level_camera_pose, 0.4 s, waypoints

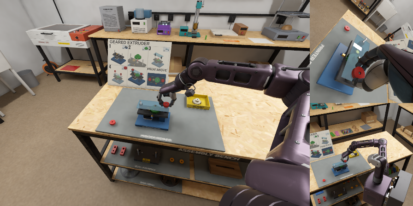R 49 361 397, 1 100 0, -93 1 37, 21, tips 11 22 104, 20 55 105, 5 57 105, -8 34 49, -18 33 45. Base. Head -24 42. Camera 491, 0 67 75, 100 0 0
R512590349501600500407501537021t500500500i500500500m500500500r500500500l500500500 B500500500 E500500

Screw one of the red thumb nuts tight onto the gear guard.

R512590349501600500459501591007t504515496i499492498m499493497r499501498l500501499 E501500
